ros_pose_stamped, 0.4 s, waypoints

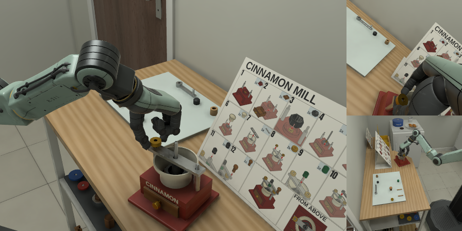R 469 -544 149, 0 0 -100, 99 -10 0, 14, tips 21 34 148, 20 80 150, 8 54 83, -14 50 75. Base. Camera 47 -1087 668, 55 63 -55, 75 -66 0
pose: {position: {x: 0.4686, y: -0.5441, z: 0.1485}, orientation: {x: 0.743, y: 0.670, z: 0.000, w: 0.002}}
gripper: {position: 0.0137}
thumb: {thumb_x: 0.0214, thumb_y: 0.0341, thumb_z: 0.1485}
index: {index_x: 0.0205, index_y: 0.0796, index_z: 0.1499}
middle: {middle_x: 0.0083, middle_y: 0.0541, middle_z: 0.0833}
ring: {ring_x: -0.0136, ring_y: 0.0500, ring_z: 0.0749}
base: {forward: 0.0000, left: 0.0000, turn_left: 0.000}

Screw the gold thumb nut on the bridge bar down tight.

pose: {position: {x: 0.4686, y: -0.5440, z: 0.1484}, orientation: {x: 0.743, y: 0.669, z: 0.000, w: 0.001}}
gripper: {position: 0.0058}
thumb: {thumb_x: 0.0011, thumb_y: 0.0405, thumb_z: 0.1485}
index: {index_x: 0.0387, index_y: 0.0739, index_z: 0.1500}
middle: {middle_x: 0.0083, middle_y: 0.0541, middle_z: 0.0826}
ring: {ring_x: -0.0136, ring_y: 0.0501, ring_z: 0.0745}
base: {forward: -0.0002, left: 0.0000, turn_left: 0.000}
